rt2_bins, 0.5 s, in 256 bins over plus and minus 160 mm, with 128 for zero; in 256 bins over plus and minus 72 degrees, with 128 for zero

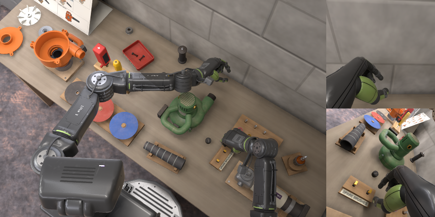R 468 -213 78, 0 -1 -100, 12 99 -1, 12, tips 15 28 124, 15 66 125, 7 44 74, -10 40 66, -22 39 60. L 693 -62 184, 32 -61 -73, -95 -23 -23, 12, tips 15 -28 125, 15 -65 125, 7 -44 74, -10 -41 66, -21 -39 59. Base. Camera 93 -218 1363, 27 23 -93, 54 -84 -5

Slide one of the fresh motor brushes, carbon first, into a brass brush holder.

0 123 133 101 128 128 129 224 128 128 128 128 128 128 128 128 128 128 128 128 128 128 128 128 128 128 128 128 128 223 128 128 128 128 128 128 128 128 128 128 128 128 128 128 128 128 128 128
